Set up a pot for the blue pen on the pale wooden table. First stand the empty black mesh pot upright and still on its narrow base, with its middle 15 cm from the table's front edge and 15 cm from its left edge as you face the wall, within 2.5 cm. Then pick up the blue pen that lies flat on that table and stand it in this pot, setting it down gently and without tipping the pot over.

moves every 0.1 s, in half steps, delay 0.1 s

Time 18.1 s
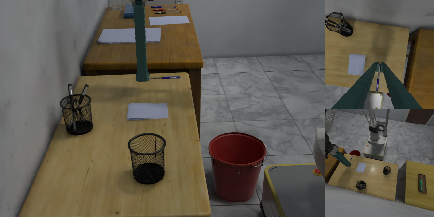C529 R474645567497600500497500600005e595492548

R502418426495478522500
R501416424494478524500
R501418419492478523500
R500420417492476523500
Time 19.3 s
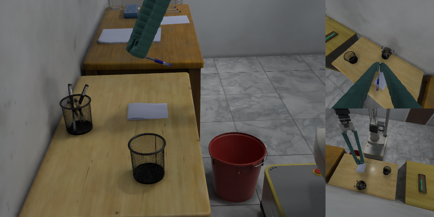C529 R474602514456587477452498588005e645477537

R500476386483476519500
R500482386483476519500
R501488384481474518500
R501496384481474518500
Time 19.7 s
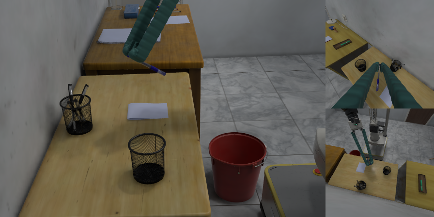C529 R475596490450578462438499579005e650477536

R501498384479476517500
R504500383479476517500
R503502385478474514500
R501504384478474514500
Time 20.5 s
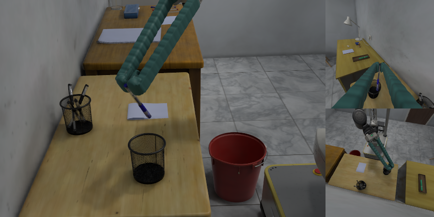C529 R476597443453553430417499555005e637479532

R499514473
R498506490497496501500
hold
hold
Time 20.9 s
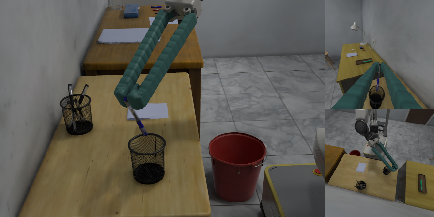C529 R476600435456547423413500550005e629480531

hold
R503518503
R505538504
R504560506
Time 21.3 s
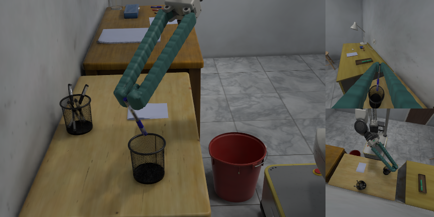C529 R476601435456547424413500550005e628480531

R505572509
R506580511
R507580510
R505568509
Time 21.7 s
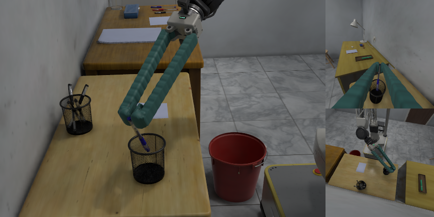C529 R477615437456546423413500550005e620482531

R504550506
R504532506
R501522503
R501516503
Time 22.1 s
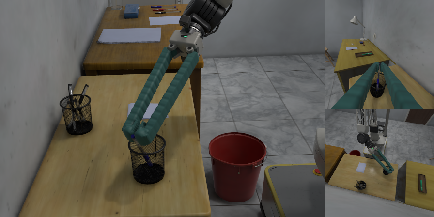C529 R478627438456547423413500550005e612485530

R502514501
R502510501
hold
hold
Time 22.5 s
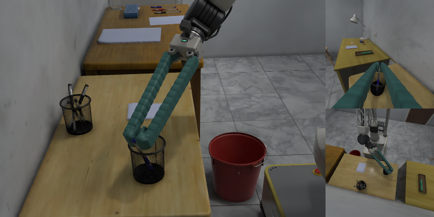C529 R478630439456547423413500550005e611485530

hold
R500500500500500500522
hold
hold
hold
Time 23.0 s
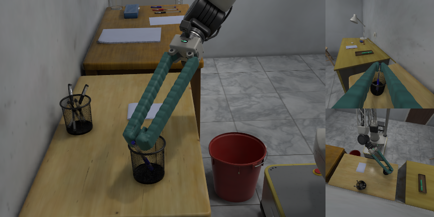C529 R478630439456547423413500550010e610485530

hold
hold
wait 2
R503494508500500500504
R511484520
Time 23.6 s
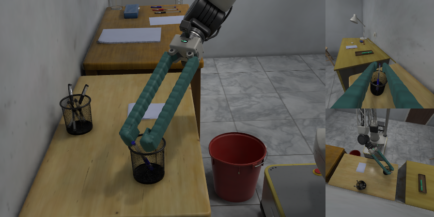C529 R478630439456547423413500550028e610485530

R520468535500500500512
R526452544
R531438553500500500512
R530428555
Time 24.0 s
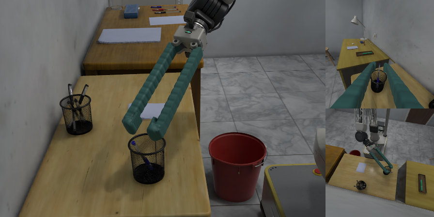C529 R481624445456547423413500550040e618483533

R529422552500498500512
R527424547
R522434540500500500507
R518450530
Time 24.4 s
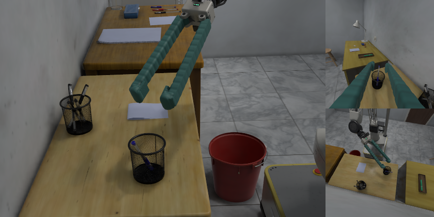C529 R488608456456547423413500549057e634479537

R510470517
R504486506
hold
hold
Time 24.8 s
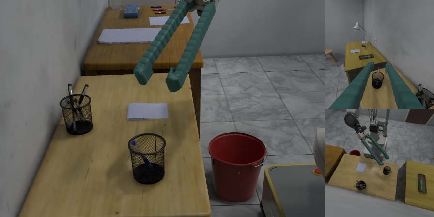C529 R490601461456547423413500549060e642478538

hold
hold
hold
hold
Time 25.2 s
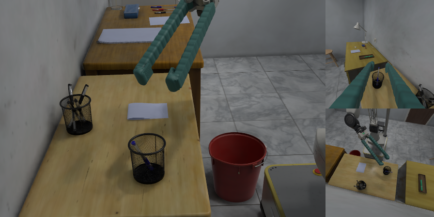C529 R490601461456547423413500549060e641478538

hold
hold
hold
hold
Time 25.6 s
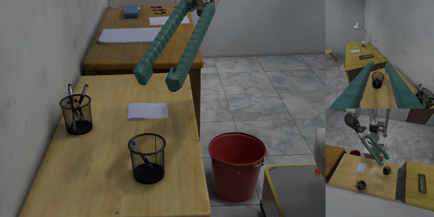C529 R490601461456547423413500549060e641478538

done
